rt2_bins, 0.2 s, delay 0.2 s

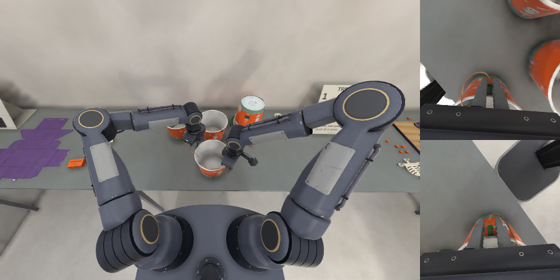R 355 -96 136, 0 0 -100, -82 57 0, 20. L 472 71 137, 0 0 -100, 82 -57 0, 10. Base. Head 0 54. Camera 46 0 777, 58 0 -81, 0 -100 0

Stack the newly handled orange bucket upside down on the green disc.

0 128 128 128 128 128 128 194 128 128 128 128 128 128 185 128 128 128 128 128
